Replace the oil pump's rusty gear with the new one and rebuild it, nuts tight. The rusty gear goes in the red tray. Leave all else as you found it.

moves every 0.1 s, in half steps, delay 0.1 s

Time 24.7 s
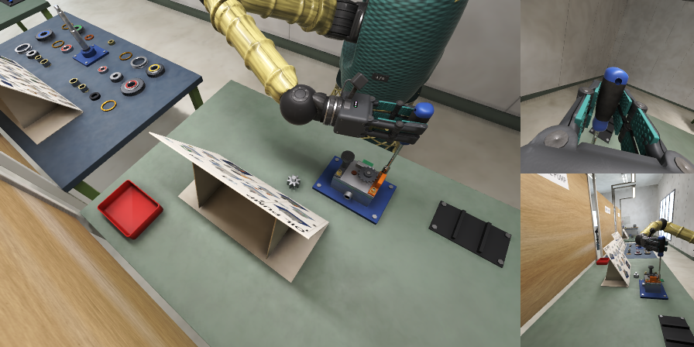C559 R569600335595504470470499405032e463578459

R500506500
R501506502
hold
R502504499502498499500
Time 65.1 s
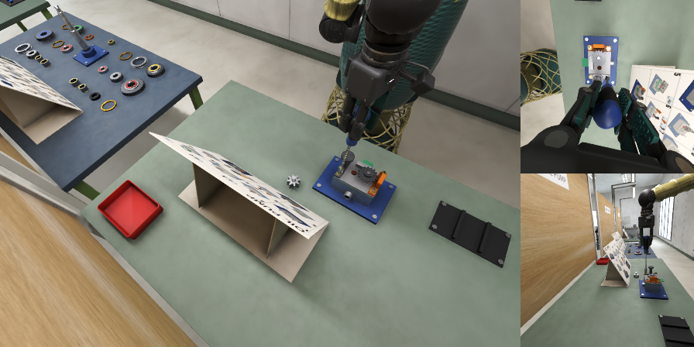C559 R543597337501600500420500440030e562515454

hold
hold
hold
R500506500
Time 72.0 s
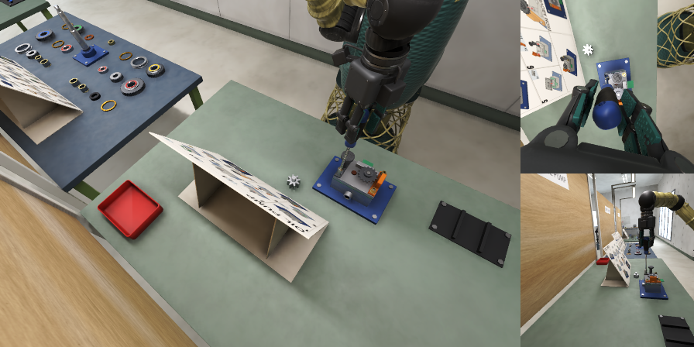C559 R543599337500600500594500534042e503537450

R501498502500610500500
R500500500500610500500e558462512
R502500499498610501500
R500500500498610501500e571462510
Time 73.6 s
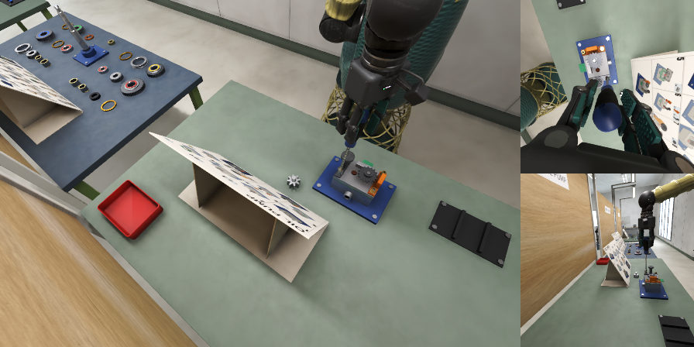C559 R543599337500600500409500459042e567516452

hold
R502500499500498500460
R500500500500498500460
R500500500500500500460
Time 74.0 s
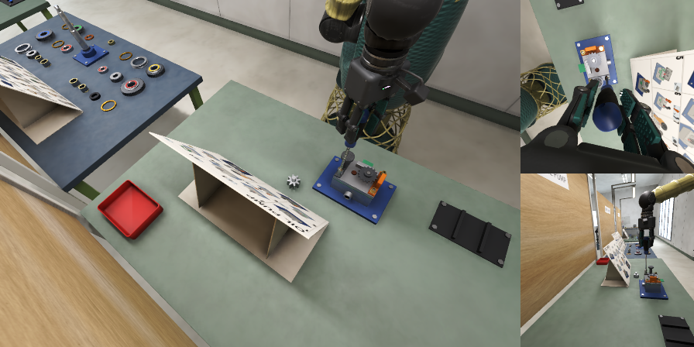C559 R543599337500600499409500459032e568515453

hold
R500498500500498500500
R500498500500466500500
R501498502500422500500e429500511
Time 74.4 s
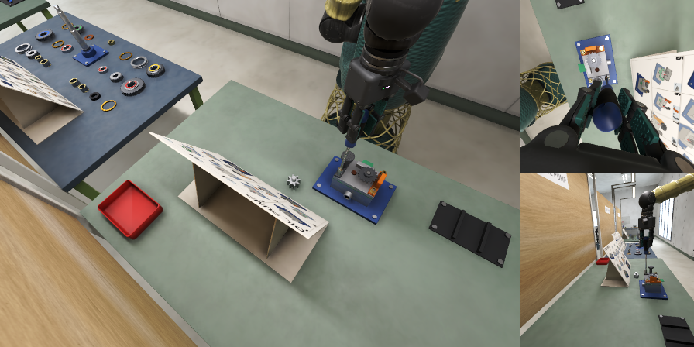C559 R543599337500600499410499456031e567515453

R498498501502396499500
R498498501500390497500
R500498500500390497500e400514508
R503498500502390499500
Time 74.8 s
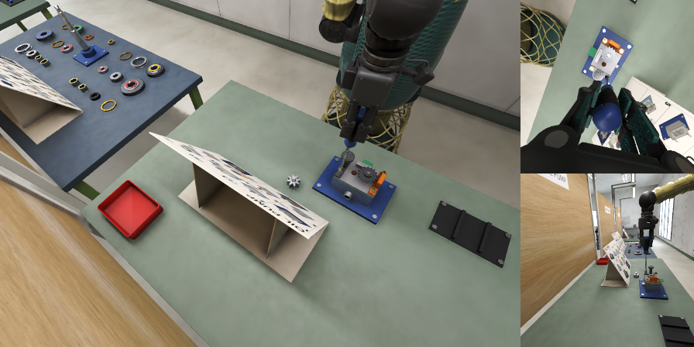C559 R543599337499600499466499406031e551516455

R500498500502388499500e402526501
R500498500500390497500
R501498502500390497500
R501500502502390499500e417536493
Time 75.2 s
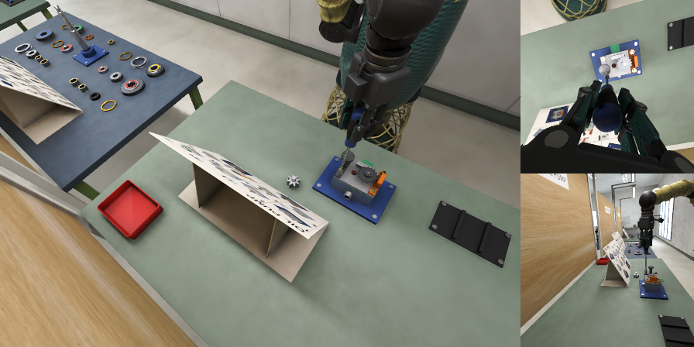C559 R543599337499600499547499412031e531521456

R501500502502390499500
R498500501503388498500
R500500500503388498500e430546484
R502500499502390499500
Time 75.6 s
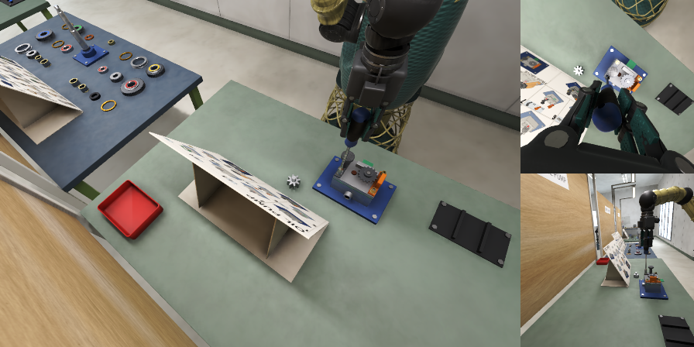C559 R543599337500600499597500476031e515528454

R500500500502390499500e440546484
R500500500500390500500
R500498500500388500500e450546485
R500498500500388500500
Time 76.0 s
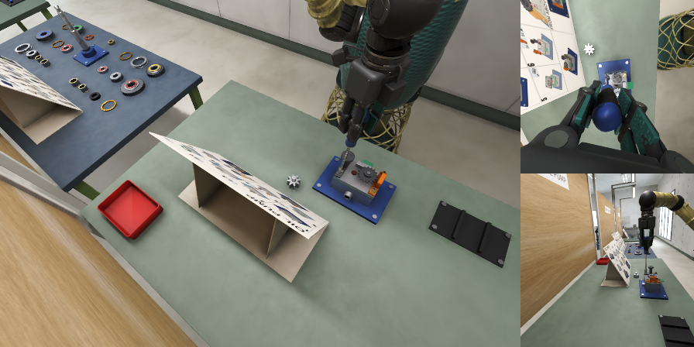C559 R543599337500600500583501556031e503538450

R500500500500390500500e457546484
R503500500499390498500
R503500500502390499500e463544482
R502500499502390499500
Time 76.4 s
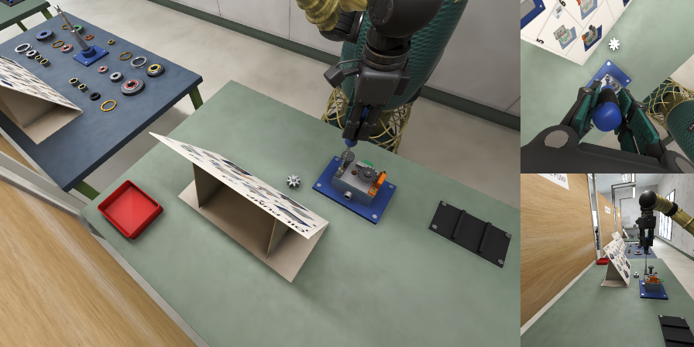C559 R543599337499600499514501599031e494547447

R500500500502390499500e470544482
R501500502502388499500
R501500502502390499500e474542481
R501500502502392499500
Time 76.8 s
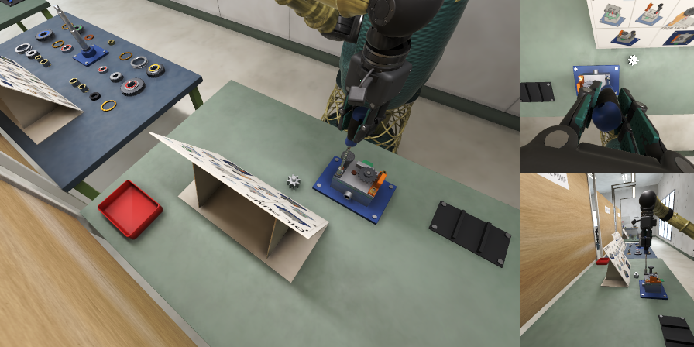C559 R543599337500600499436500577031e487556443

R500500500503394500500e482540481
R500500500501396502500
R500500500501394502500e484536482
R498500501501394502500
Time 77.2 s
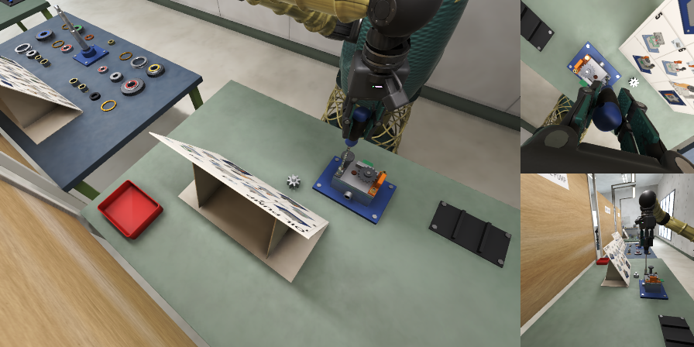C559 R543599337500600499400500507031e483565439

R498500501501414502500
R500500500501456502500e497516492
hold
hold
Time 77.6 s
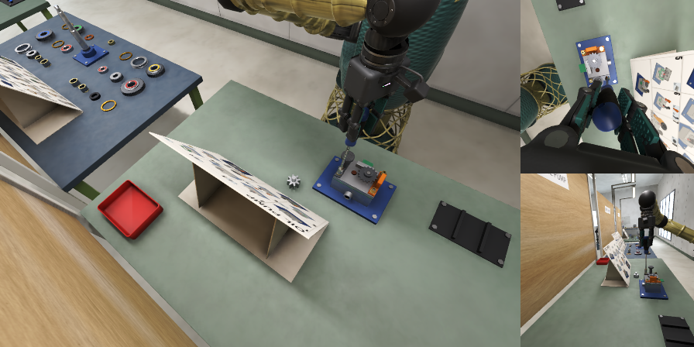C559 R543599337501600500409501459031e481570436

R500500500
R500500500498500501511
hold
hold
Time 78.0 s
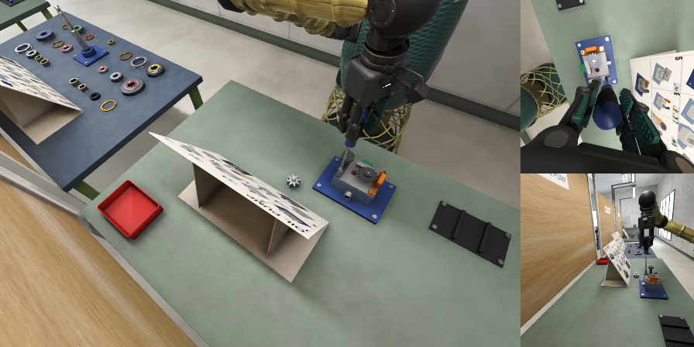C559 R543599337500600500409500459042e481571436

hold
R500500500500520500500
R500500500500562500500
R501498502500594500500e512470513
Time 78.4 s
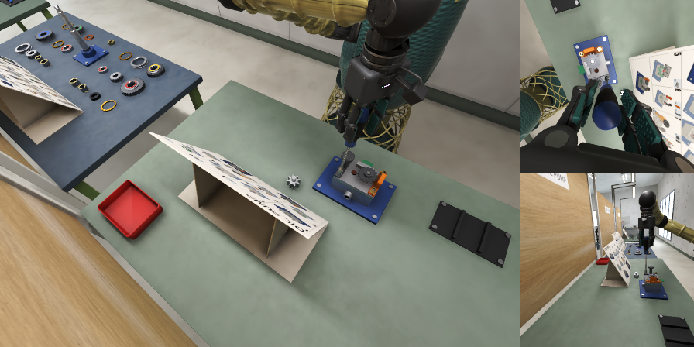C559 R543599337500600500405500470042e481570436

R503498500500604500500
R500500500500606500500e513468515
R500498500500606500500
R503498500499606498500e517464517
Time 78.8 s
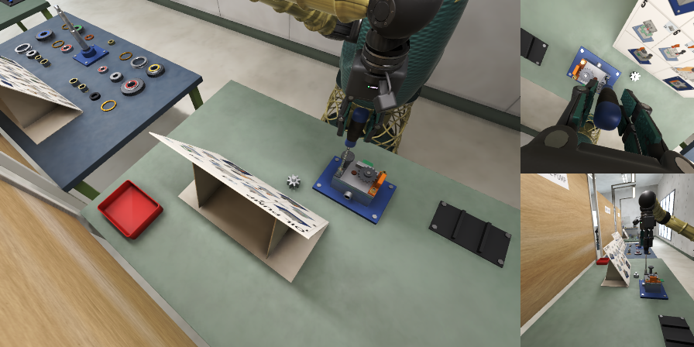C559 R543599337500600500411500546042e484563440

R503500500497608500500
R500500500500608500500e523462518
R500498500500610500500
R502500499500612500500e527460517
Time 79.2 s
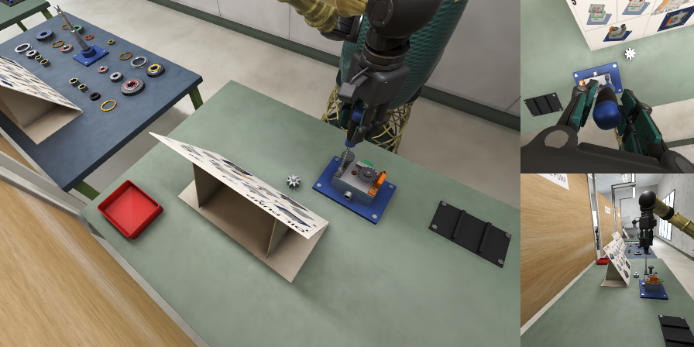C559 R543599337500600500473500596042e488554444

R501498502500610500500
R500500500500610500500e533460518
R502498499500612500500
R503498500500612500500e540458518
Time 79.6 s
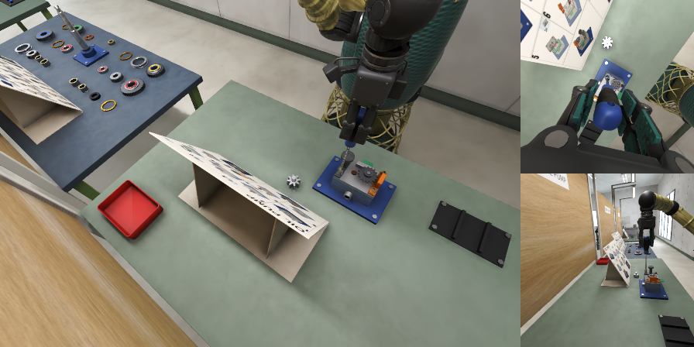C559 R543599337500600500554500584042e495545447

R501498502498610501500
R500500500500610500500e544458517
R500500500500610500500
R500500500500610500500e555458515
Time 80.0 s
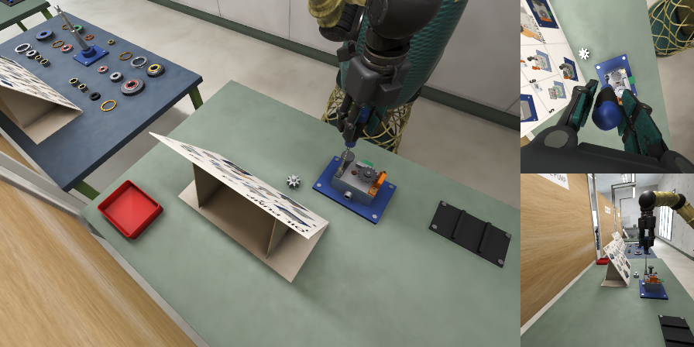C559 R543599337500600500599500516042e505536451

R503498500500610500500
R500498500500612500500e564460511
R500500500500612500500
R500500500498610501500e572464508
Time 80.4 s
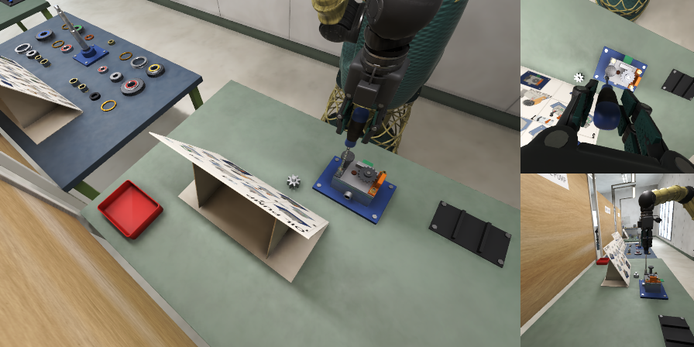C559 R543599337500600500578500437042e518527454

R501500502501610502500
R503500500500610500500e581470503
R502500499500610500500
R500500500500610500500e586478497
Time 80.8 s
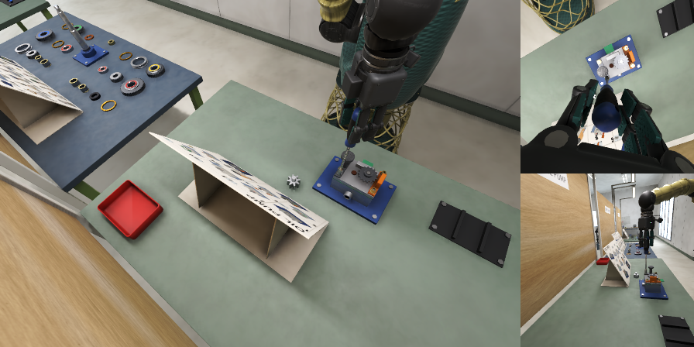C559 R543599337501600500506500400042e535520455

R500498500501610502500
R500500500501612502500e593488492
R500500500498612501500
R500500500498600501500e583496489
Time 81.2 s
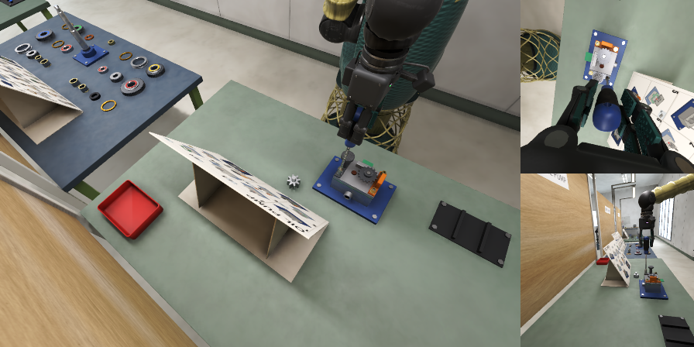C559 R543599337500600500430500429042e554516454

R501498502501558502500
R500500500501520502500
hold
hold
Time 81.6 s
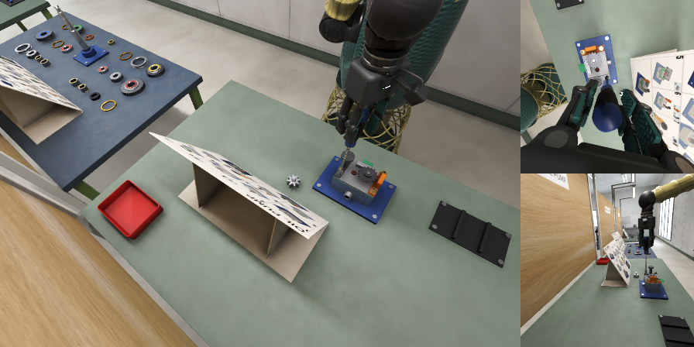C559 R543599337500600500408500460042e566515453

R501500502500498500460
R500500500500498500460
R500500500500500500460
hold
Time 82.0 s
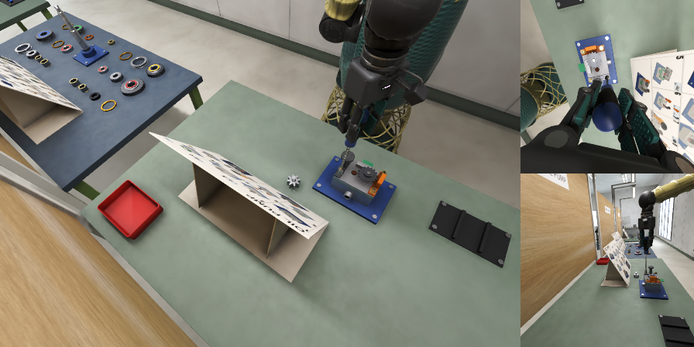C559 R543599337500600500409500459031e566515453

R500500500500488500500
R500500500500448500500
R500500500500410500500e419502514
R500500500500392497500
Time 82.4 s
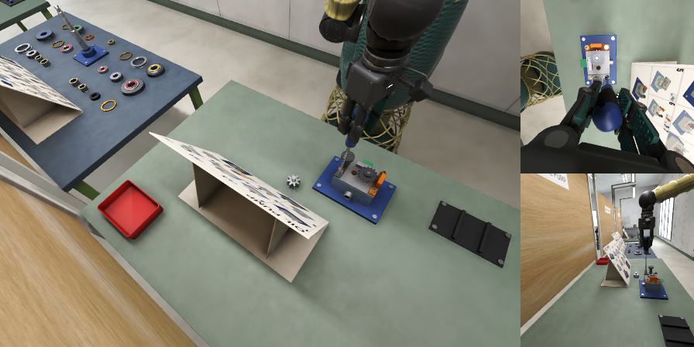C559 R543599337499600500422499437031e563515453

R500498500500390497500
R502498499500390497500e403516508
R503498500500390497500
R500498500500390497500
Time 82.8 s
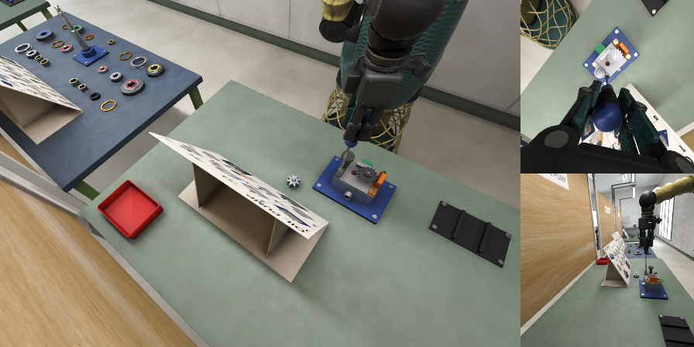C559 R543599337498600500494500400031e543518455

R501498502500388497500e408534499
R501498502500388497500
R498500501502390496500e415540492
R500500500502390499500
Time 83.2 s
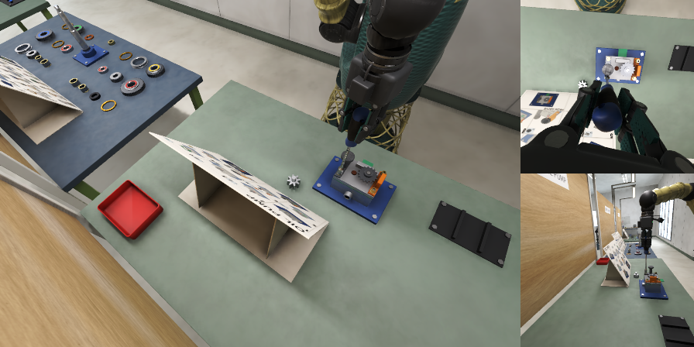C559 R543599337499600499571500429031e525524455

R500500500502390499500e429542487
R500500500502390499500
R500500500502390499500e438546485
R501500502500388500500
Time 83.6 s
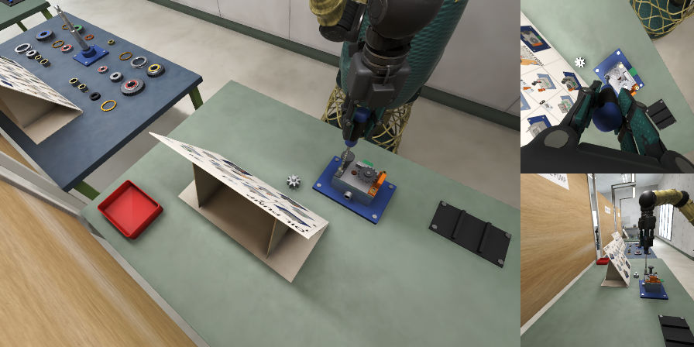C559 R543599337500600500600500505031e509532453

R500500500500388500500e448546483
R500500500500390500500
R500500500502390499500e457546481
R502500499500388500500
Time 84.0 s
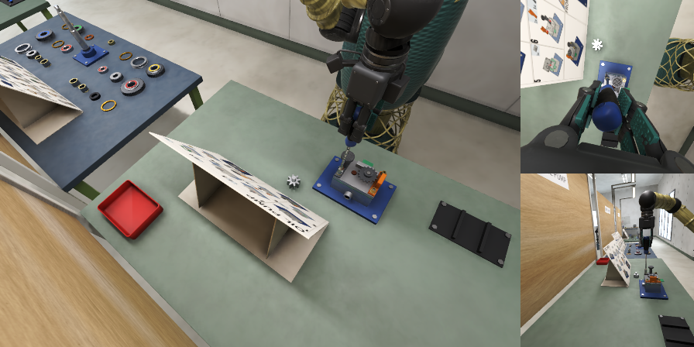C559 R543599337500600500563500578031e498542449

R503500500500388500500e462546481
R501500502500390500500
R500500500502390499500e467544482
R500500500502390499500
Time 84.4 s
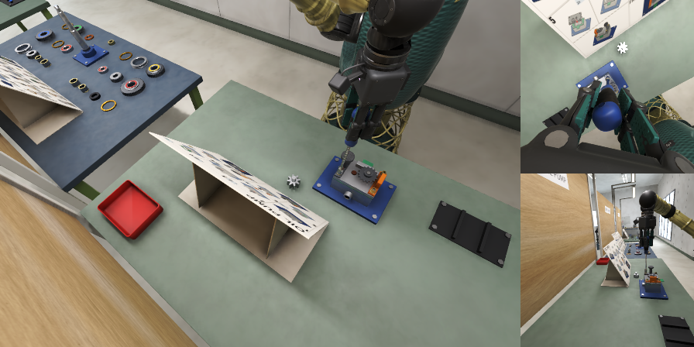C559 R543599337499600499485501599031e491551445

R500500500502390499500e476542480
R501500502502392499500
R501500502503392500500e480540480
R500500500501394502500
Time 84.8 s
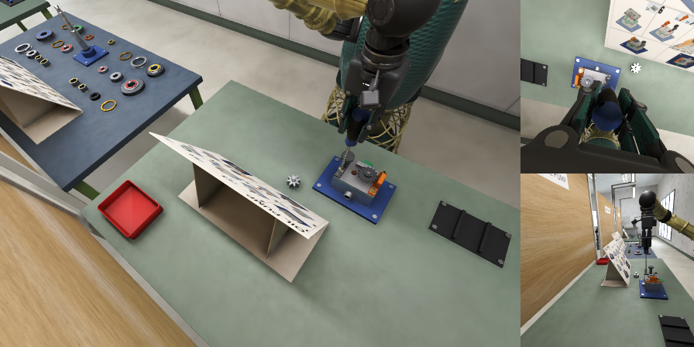C559 R543599337500600499417501556031e485560441

R500500500501394502500e486538480
R500500500501394502500
R500500500501398502500e490532483
R500500500501432502500
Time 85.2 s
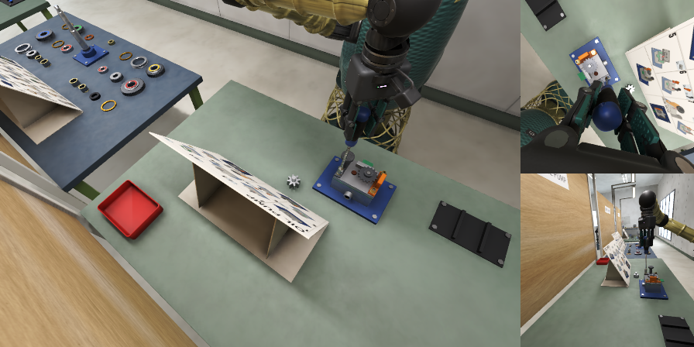C559 R543599337501600500402500479031e482568437

R500500500500472503500
hold
hold
R500500500500500500511
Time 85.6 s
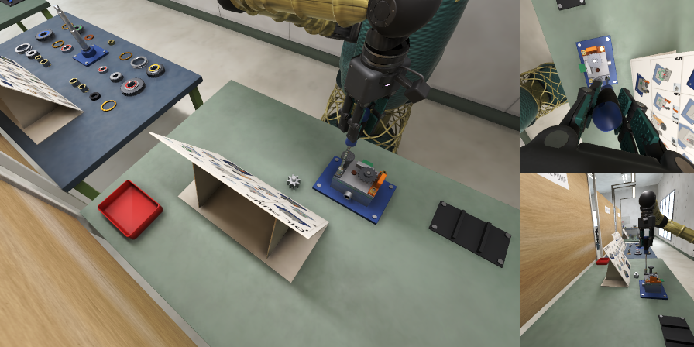C559 R543599337500600500409500459031e481571436

hold
R500498500500500503500
hold
R503500500500504500500
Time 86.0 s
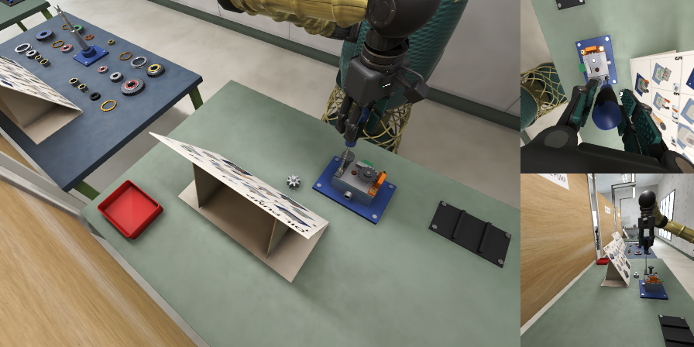C559 R543599337500600500409500459042e481571436

R500502500500536500500
R500500500500578500500e508478511
R503498500500600500500
R502498499500604500500e512468516
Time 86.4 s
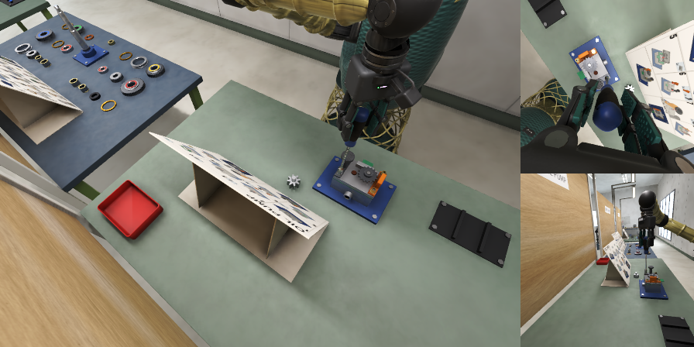C559 R543599337500600500400500496042e482568437

R500500500500606500500
R500500500499608498500e516464518
R501498502500610500500e517464520
R501498502500610500500
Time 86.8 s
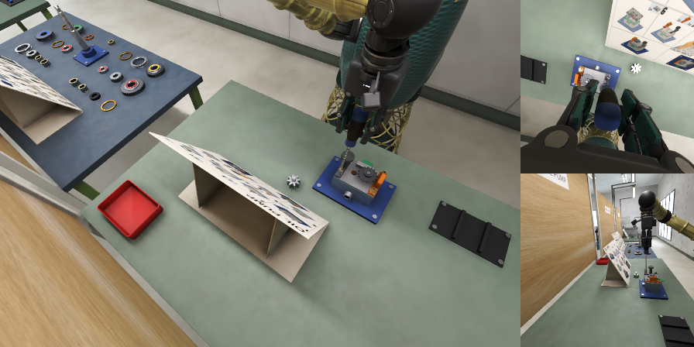C559 R543599337500600500428500570042e485560441

R502500499498610501500e524460520
R503500500498610501500
R500500500500610500500e527462517
R500498500500610500500
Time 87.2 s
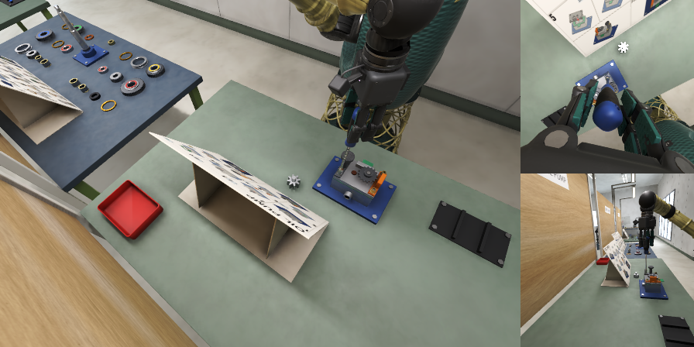C559 R543599337500600500503500600042e490552445

R500498500500610500500e533460518
R503498500500610500500
R501500502500610500500e540458518
R502500499498610501500
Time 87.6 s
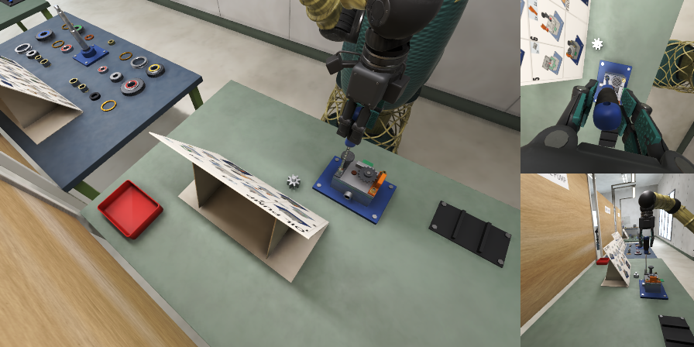C559 R543599337500600500576500565042e498543449

R500500500498610501500e546458516
R501498502500610500500
R500500500500610500500e554460513
R502498499500610500500
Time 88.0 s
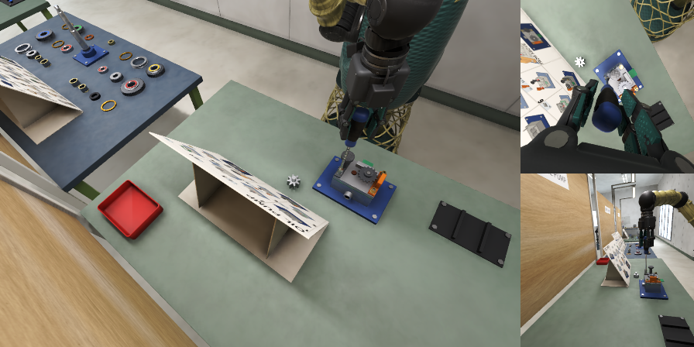C559 R543599337500600500599500487042e508533452

R502498499500610500500
R500498500498610501500e567462511
R500500500498610501500
R501502502500610500500
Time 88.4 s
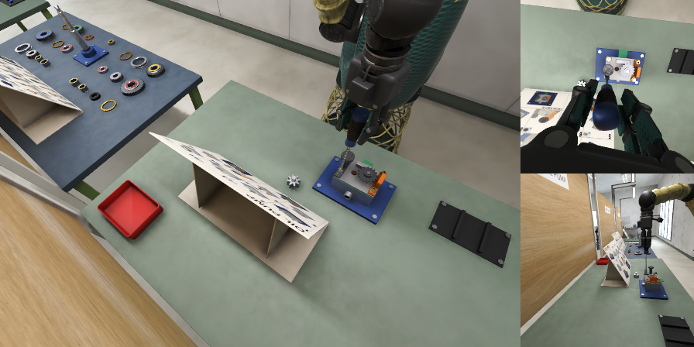C559 R543599337500600500557500418042e522525455

R501500502500610500500e581470503
R503498500500610500500
R500500500500610500500e584480497
R500500500500610500500
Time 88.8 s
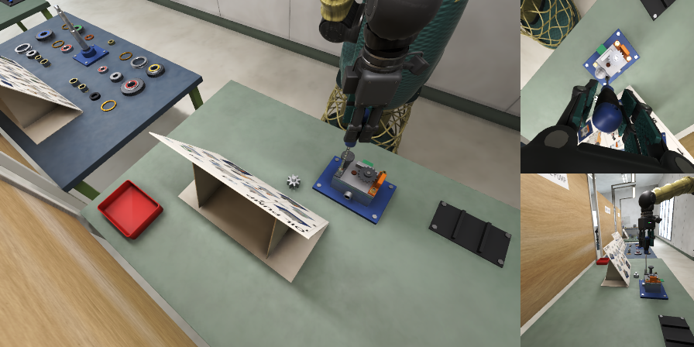C559 R543599337500600500478500403042e540518455

R500500500500610500500e592488491
R500500500501610502500
R500500500501580502500e569496490
R502500499498536501500
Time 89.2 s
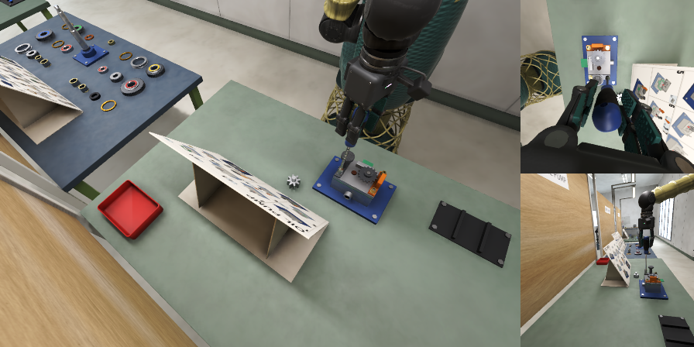C559 R543599337500600500414500449042e560516454

hold
R498500501500500500500
R502498499501498502460
R502498499501500502460
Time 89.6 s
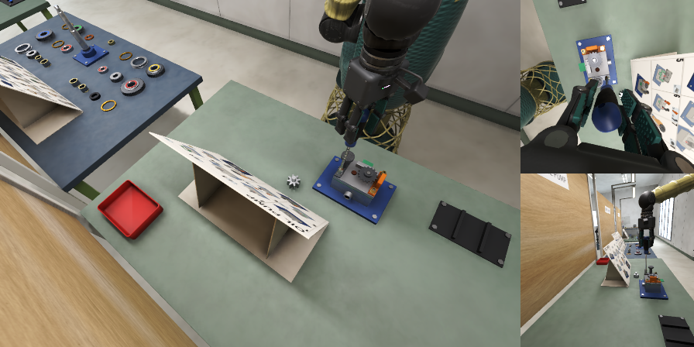C559 R543599337500600499410500456042e563515453

R501500502500500500460
R500500503500500500469
hold
R500500500500470500500
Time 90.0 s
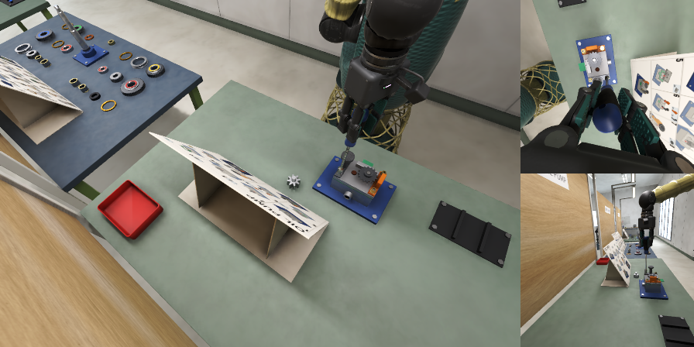C559 R543599337500600499410499456031e564515453

R500500500502426499500e433504509
R500500500502398499500
R498500501500390497500e399512511
R500500500500390497500
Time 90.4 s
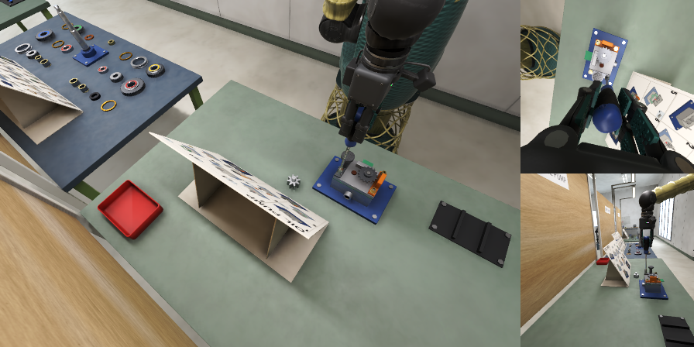C559 R543599337499600500448499415031e553516455

R500500500500390497500e404524503
R500500500502390499500
R500500500502390499500e409532496
R501500502502388499500
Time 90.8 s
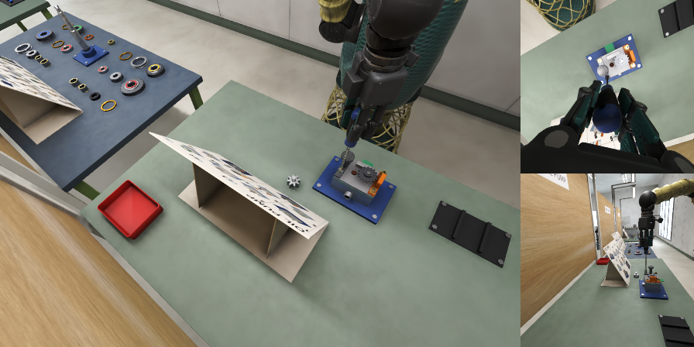C559 R543599337499600499528500404031e534520456

R500500500500388497500
R501500502502390499500e424540490
R501498502502390499500
R500498500502390499500
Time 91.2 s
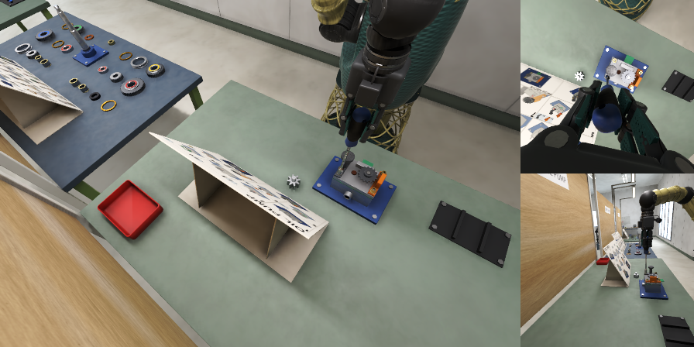C559 R543599337499600499590501457031e517528454

R500498500502390499500e438546485
R500500500502390499500
R500500500502390499500e446548482
R500500500500390500500
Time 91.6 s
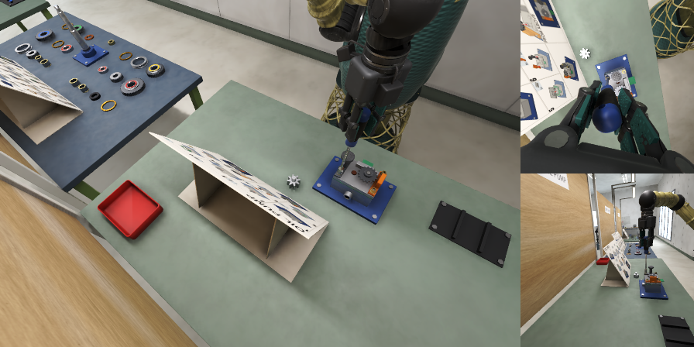C559 R543599337500600500592500538030e504537451

R502500499500390500500
R502500499500390500500e460546482
R501500502500390500500
R500500500500390497500e463546482
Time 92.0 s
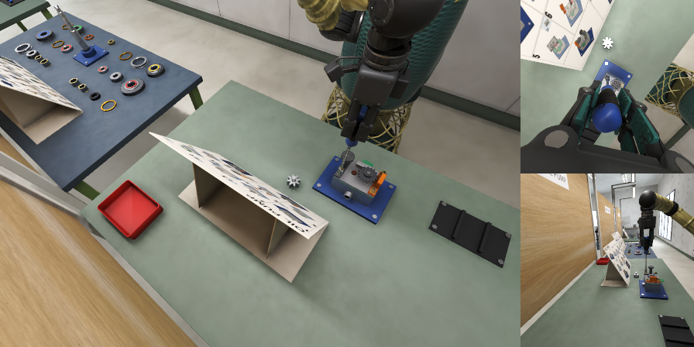C559 R543599337499600500534501594030e495546447

R500500500502388499500
R503500500500390500500e472542481
R501500502500390500500
R500500500502390499500e477542482
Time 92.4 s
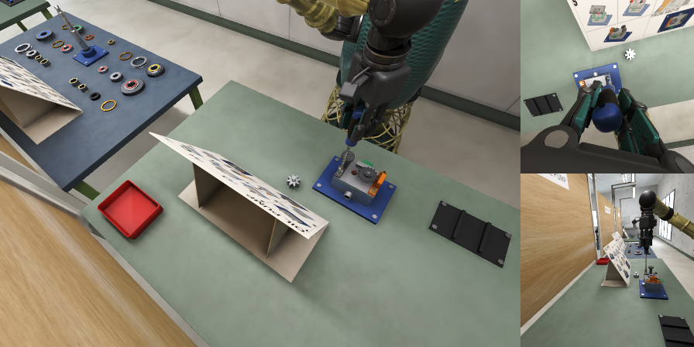C559 R543599337499600499453500588030e488555443

R500500500502392499500
R500500500501394502500e483538480
R501500502501396502500
R500500500501396502500e487536482
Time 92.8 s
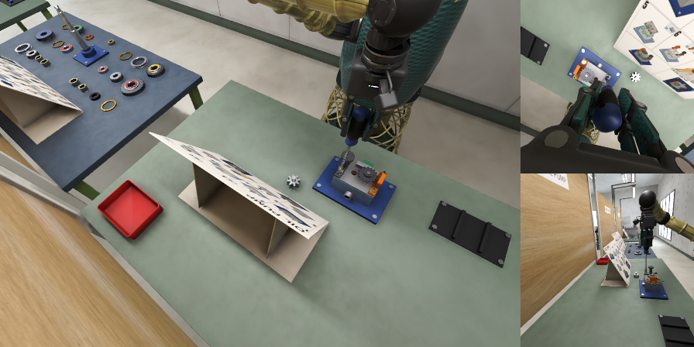C559 R543599337500600499404500527030e483564439

R500500500501394502500
R500500500501410502500e490530485
R500500500500452503500
hold
